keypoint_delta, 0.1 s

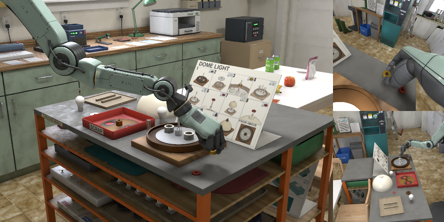R 150 541 1226, 22 94 26, 76 0 -65, 12, tips 20 34 148, 21 77 150, 8 53 76, -14 51 68. Base. Camera 606, 0 31 95, 100 1 0

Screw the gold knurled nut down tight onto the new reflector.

R495464509507500493489500510t501509498i501492498m500500500r500500499 B500500500
